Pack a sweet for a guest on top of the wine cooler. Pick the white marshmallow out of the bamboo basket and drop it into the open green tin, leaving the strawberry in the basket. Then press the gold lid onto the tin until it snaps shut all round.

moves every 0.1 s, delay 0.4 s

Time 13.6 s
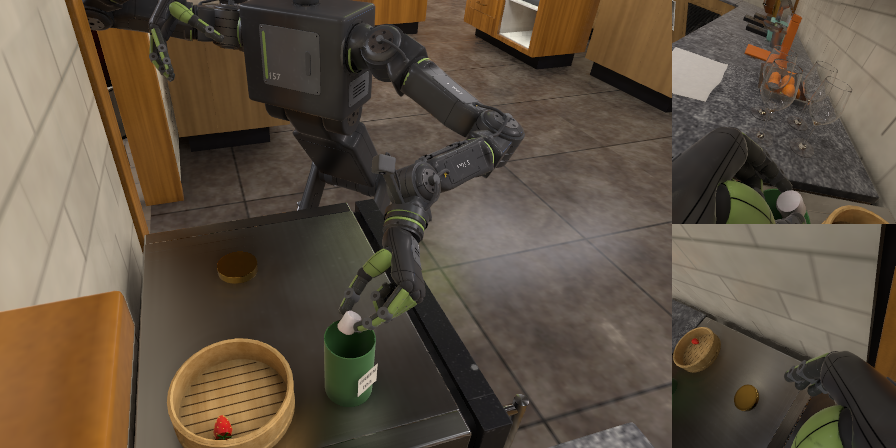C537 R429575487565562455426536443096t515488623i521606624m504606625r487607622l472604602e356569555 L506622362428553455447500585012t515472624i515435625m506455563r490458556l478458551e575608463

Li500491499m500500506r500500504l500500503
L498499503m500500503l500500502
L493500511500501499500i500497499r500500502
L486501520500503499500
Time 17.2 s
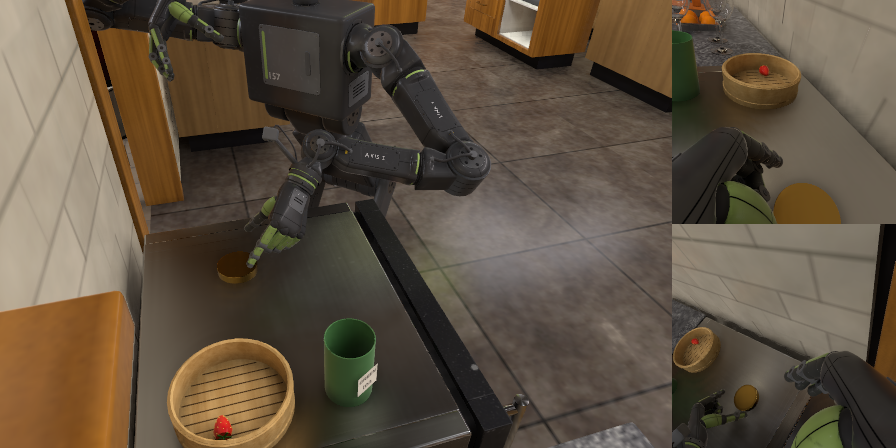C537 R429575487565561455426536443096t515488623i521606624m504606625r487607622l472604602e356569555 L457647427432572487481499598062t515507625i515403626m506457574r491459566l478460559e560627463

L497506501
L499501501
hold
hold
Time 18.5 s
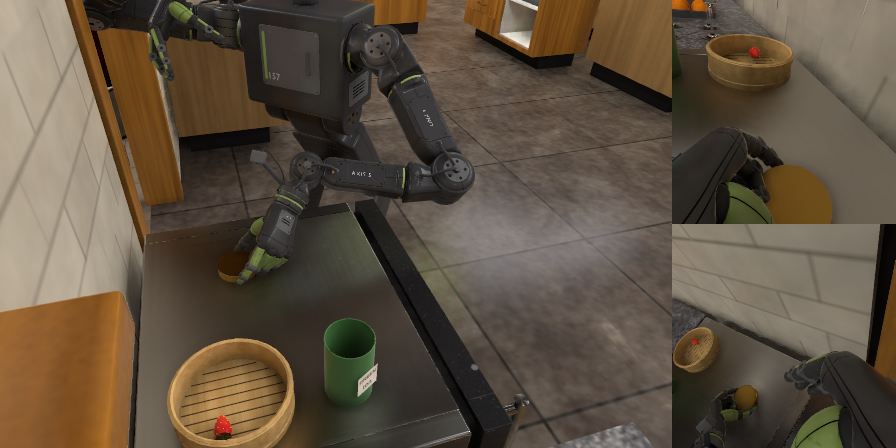C537 R429575487565561455426536443096t515488623i521606624m504606625r487607622l472604602e356569555 L452656426432572487481500598050t515496625i515407625m506457574r491459566l478460559e556631465

Lt502467496i502531497m500500497r499500497l500500498
Lm500500497l500500498
Lm500500497r500500497l500500498
hold
L500497500t501468496m500500497r500499497l500499498
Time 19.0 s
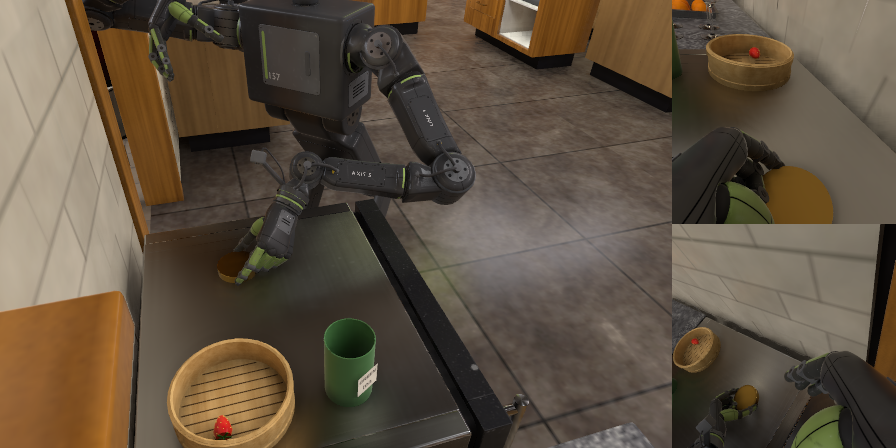C537 R429575487565561455426536443096t515488623i521606624m504606625r487607622l472604602e356569555 L453656426432572487481500598048t515496625i515411627m506457570r490460562l479460556e556631465

L502488498e501492494
L505477495
L510468489m500499498r500499498l500499498
L514461483
L519461477
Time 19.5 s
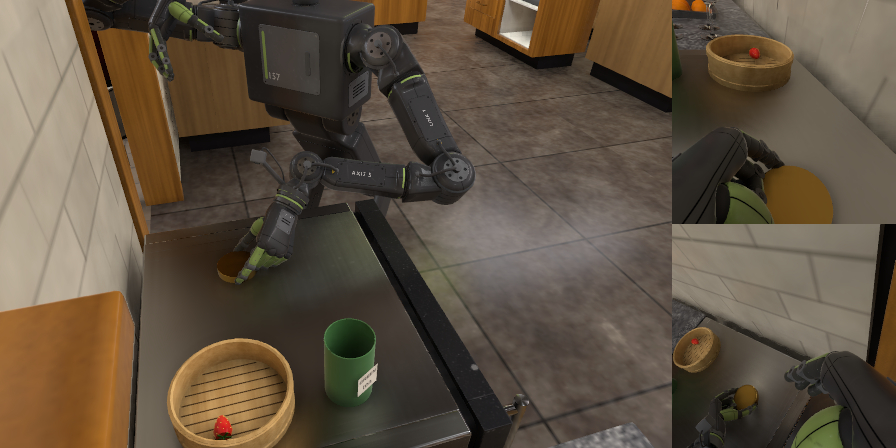C537 R429575487565561455426536443096t515488623i521606624m504606625r487607622l472604602e356569555 L453655425432572487481499598047t516495625i515410627m506457565r490459558l478460553e556631465

L523466473m500499499r500498499
L526473468e520474498
L529479464
L531485463
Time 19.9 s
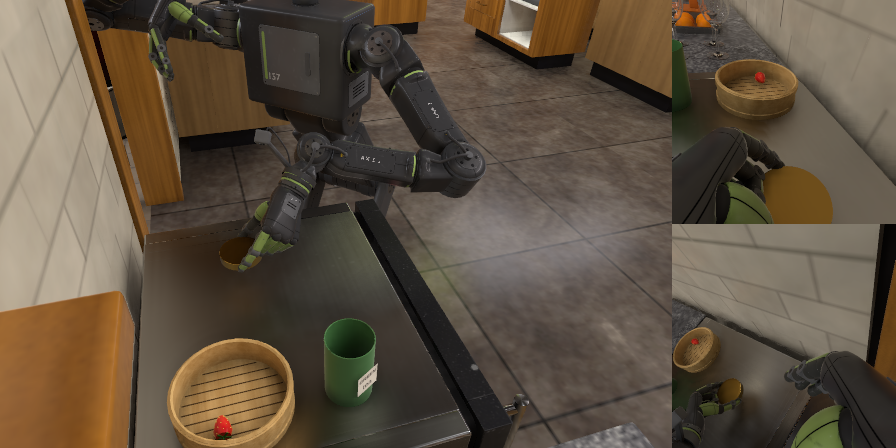C537 R429575487565561455426536443096t515488623i521606624m504606625r487607622l472604602e356569555 L459639418432572487481499598047t515495625i515410627m506456563r490458556l478458551e561621460

L531488462499500500500
L531489462
L531488462
L531489462
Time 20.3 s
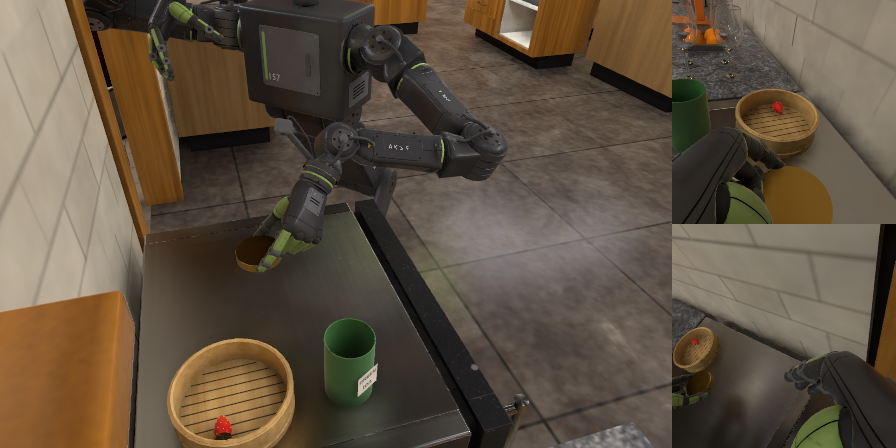C537 R429575487565561455426536443096t515488623i521606624m504606625r487607622l472604602e356569555 L469630405432572487481499598048t515495625i515410627m506455562r490457555l478458551e567613460

L530491462
L531493462
L531496462e496493495
L530499463
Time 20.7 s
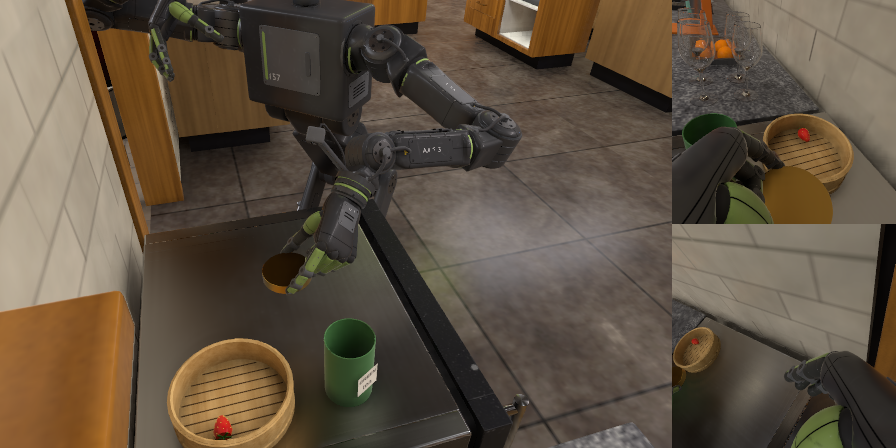C537 R429575487565562455426536443096t515488623i521606624m504606625r487607622l472604602e356569555 L485625386432572487481500598048t515495625i515410627m506455562r490457555l478458551e573606462

L527501467
L521502474
L514501483
L507500493
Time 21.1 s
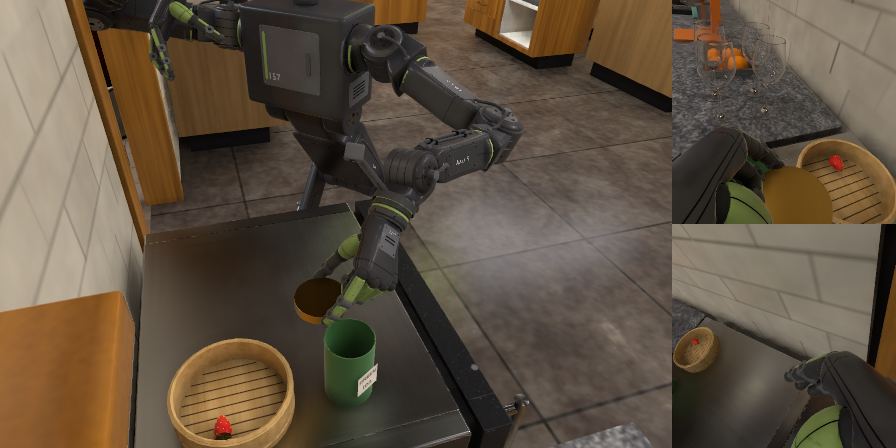C537 R429575487565562455426536443096t515488623i521606624m504606625r487607622l472604602e356569555 L498624369431572487481500598048t515495625i515410627m506455562r490457555l478458551e572604460

hold
hold
hold
hold
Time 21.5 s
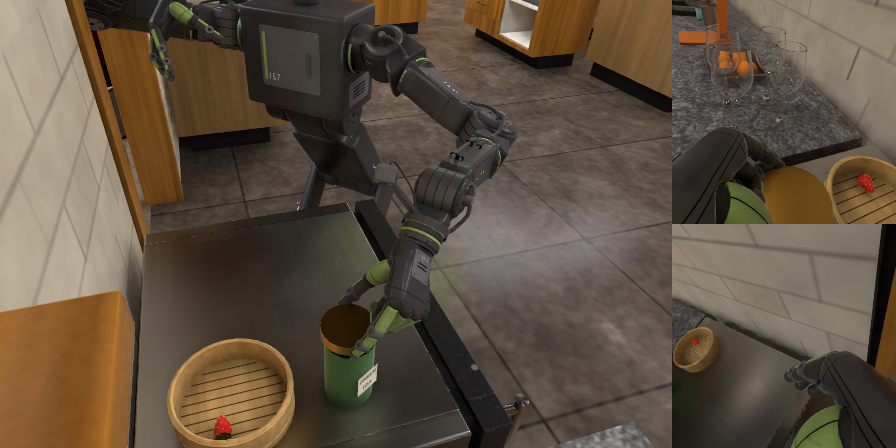C537 R429575487565562455426536443096t515488623i521606624m504606625r487607622l472604602e356569555 L505625360431572487481499598048t515495625i515410627m506455562r490457555l478458551e569605458

hold
Lt503468496
L499498502
hold
L499498502
hold
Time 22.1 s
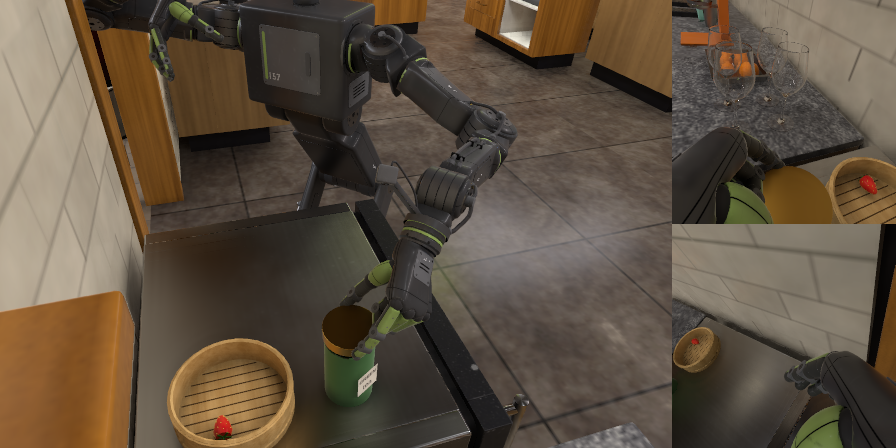C537 R429575487565562455426536443096t515488623i521606624m504606625r487607622l472604602e356569555 L505625360431572487481500598048t515495625i515410627m506455562r490457555l478458551e569605458

hold
L497500501501500493500
L495501501502500488500
L495503501501500491500
L498505502500500496500
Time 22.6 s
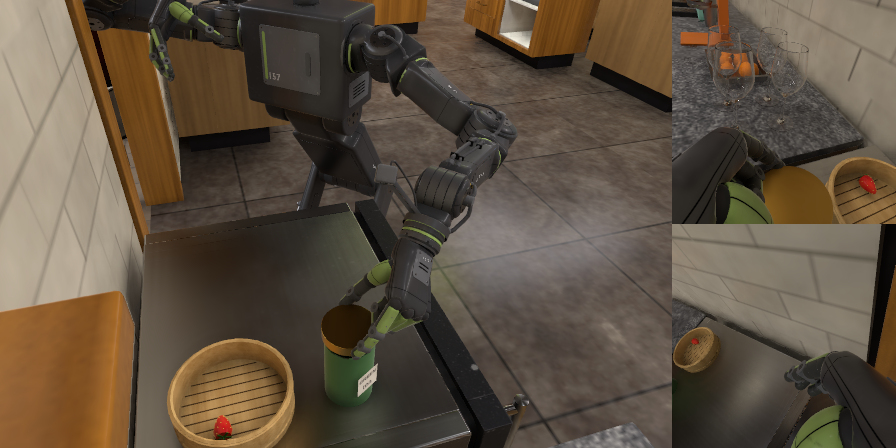C537 R429575487565562455426536443096t515488623i521606624m504606625r487607622l472604602e356569555 L505625361432572487481500598048t516495625i515410627m506455562r490457555l478458551e569605458

L502503502500500499500
L505501502500500501500
L505502502499500505500
L503503502498500508500
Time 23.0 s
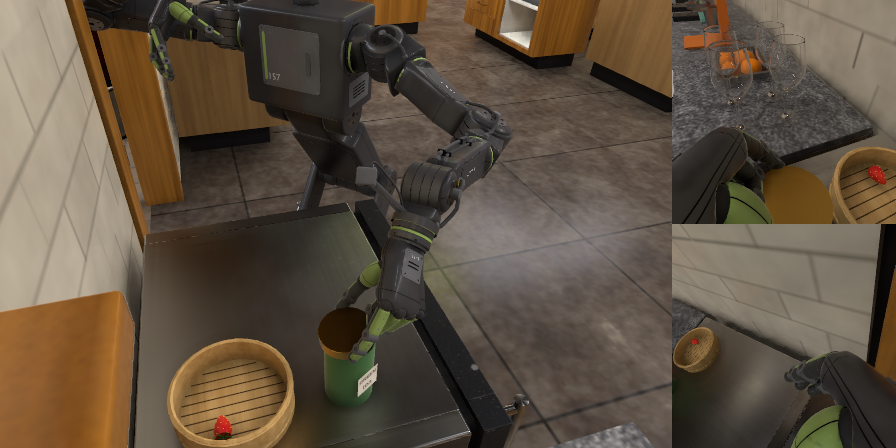C537 R429575487565562455426536443096t515488623i521606624m504606625r487607622l472604602e356569555 L504627360440579488481500598048t516495625i515410627m506455562r490457555l478458551e566604456

L501504502499500508500
L499505502499500506500
hold
hold
